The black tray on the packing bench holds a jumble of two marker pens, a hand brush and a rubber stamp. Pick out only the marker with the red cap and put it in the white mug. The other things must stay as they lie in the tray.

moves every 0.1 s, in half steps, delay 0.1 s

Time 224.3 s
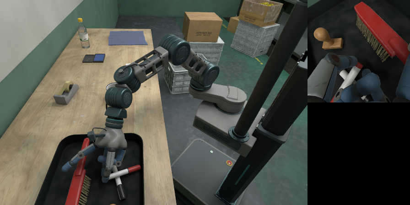C541 R465645325486572432469562572019t500484658i624500638m500522658r524500599e522574414

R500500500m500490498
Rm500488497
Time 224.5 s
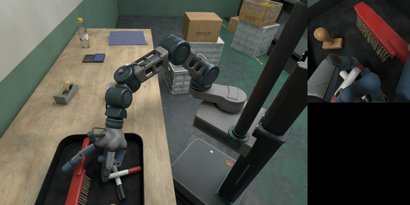C541 R465645325486572432469562572014t500485658i624500638m500518660r524500599e522574414

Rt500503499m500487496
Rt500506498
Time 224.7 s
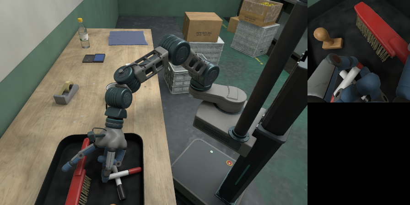C541 R465645325486572432469562572013t500484658i624500638m500516660r524500599e522574414

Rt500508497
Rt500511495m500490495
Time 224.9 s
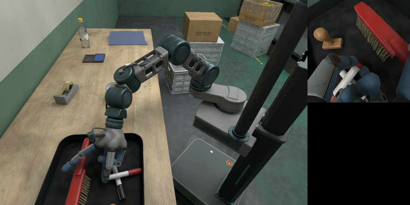C541 R465645325486572432469562572012t500483659i624500638m500514660r524500599e522574414

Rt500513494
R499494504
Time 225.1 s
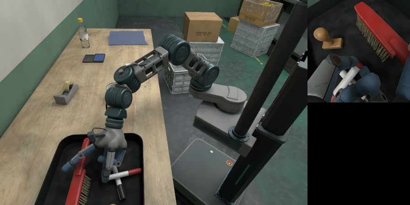C541 R465645325486572432469562572011t500485659i624500638m500515660r524500599e522574414

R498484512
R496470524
